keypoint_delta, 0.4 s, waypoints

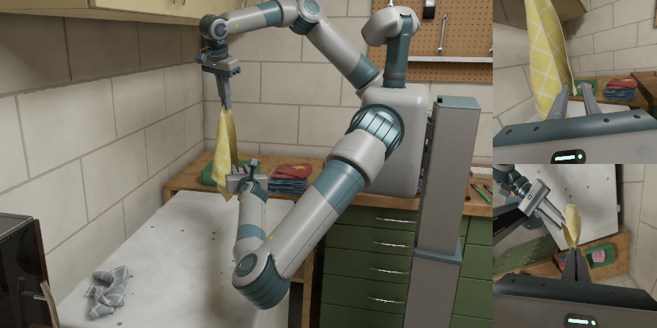R -65 225 1356, 12 95 30, -75 -11 65, 2. L -21 445 1340, -17 0 99, 99 0 17, 31. Base. Camera 665, 0 30 95, 100 -1 0

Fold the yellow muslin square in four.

R500500500497499503504500497 B500500500
